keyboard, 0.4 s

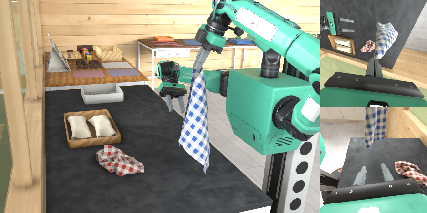R 79 451 1258, 18 61 -77, -91 -20 -37, 44. L 126 219 1035, -35 92 16, 24 25 -94, 2. Base. Camera 649, 1 33 94, 100 -2 0

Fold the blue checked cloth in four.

R> d4 f2 s11 k1 l2 L> d1 s1 k4 e13 j2 x1
